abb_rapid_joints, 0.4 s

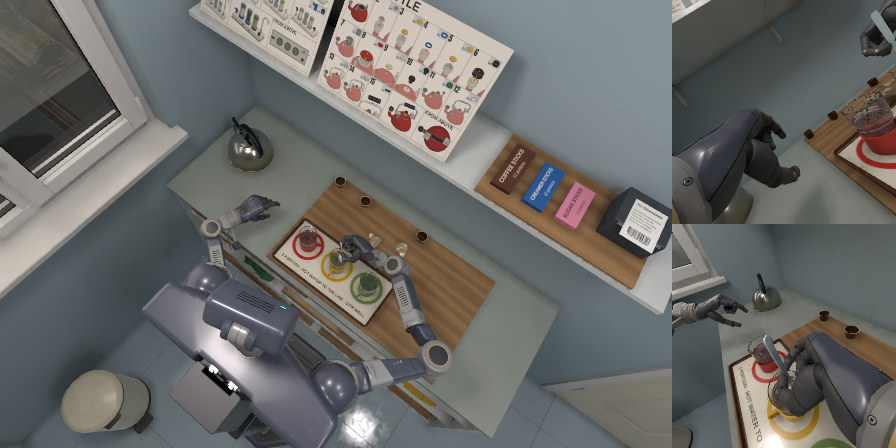R joints 34 80 -97 80 133 -44 -6, 474 41 969, -51 55 -66, 73 68 1, 0, tips 18 36 106, 19 57 108, 6 45 63, -10 43 56, -22 42 51. L joints 87 6 -36 107 79 -74 -65, 456 342 952, 66 -24 -71, -66 24 -71, 32, tips 15 -14 125, 15 -79 126, 6 -44 74, -10 -40 66, -22 -39 60. Torso joints 568. Base. Camera -5 -210 2347, 37 22 -91, 60 -80 5
T_ROB_R: MoveAbsJ [33.9,79.6,-97.0,80.3,133.5,-43.5,-5.9], vmax, fine, tool0;
T_ROB_R: g_MoveTo 0.3;
T_ROB_R: Set_thumb [17.8,35.6,106.1];
T_ROB_R: Set_index [18.6,56.7,108.1];
T_ROB_R: Set_middle [6.4,45.1,62.6];
T_ROB_R: Set_ring [-10.0,42.8,55.6];
T_ROB_R: Set_little [-21.8,41.6,51.1];
T_ROB_L: MoveAbsJ [87.1,6.5,-36.2,106.8,78.6,-74.4,-64.6], vmax, fine, tool0;
T_ROB_L: g_MoveTo 32.4;
T_ROB_L: Set_thumb [15.2,-14.1,124.7];
T_ROB_L: Set_index [15.1,-79.1,125.7];
T_ROB_L: Set_middle [6.4,-43.9,73.8];
T_ROB_L: Set_ring [-10.0,-40.2,65.9];
T_ROB_L: Set_little [-21.6,-38.8,59.6];
Set_torso [568.1];
Set_base [0.0,0.0,0.0];

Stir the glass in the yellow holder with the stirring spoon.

T_ROB_R: MoveAbsJ [34.8,79.9,-97.8,83.8,132.0,-41.2,-3.6], vmax, fine, tool0;
T_ROB_R: g_MoveTo 0.0;
T_ROB_R: Set_thumb [18.7,41.5,103.4];
T_ROB_R: Set_index [19.5,51.4,105.4];
T_ROB_R: Set_middle [6.4,44.7,62.9];
T_ROB_R: Set_ring [-10.3,42.5,55.8];
T_ROB_R: Set_little [-21.3,41.4,51.4];
T_ROB_L: g_MoveTo 31.9;
T_ROB_L: Set_index [15.3,-79.7,125.7];
T_ROB_L: Set_middle [6.5,-44.0,73.5];
T_ROB_L: Set_ring [-10.0,-40.6,65.4];
T_ROB_L: Set_little [-21.3,-38.8,59.7];
Set_base [0.0,0.2,0.0];
